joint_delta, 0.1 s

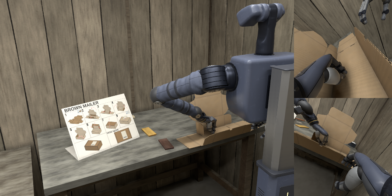R joints -51 27 -1 131 19 -15 12, 296 -202 854, 36 29 -89, 91 12 41, 60, tips 15 9 124, 21 84 125, 4 84 125, -13 85 122, -27 87 109. L joints 65 34 -110 97 35 -13 32, 458 5 816, 8 -20 -98, -40 89 -22, 0, tips 13 -47 122, 20 -51 126, 4 -50 124, -12 -51 122, -27 -53 110. Torso joints 768. Base. Camera -893 744 1522, 93 -22 -30, -24 -97 -4

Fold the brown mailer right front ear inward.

R521497522491550457551499t500500500i500500500r500500500l500500500 L493491493483502506499500t504483493i499513494m501506498r500500500l500500500 B500500500
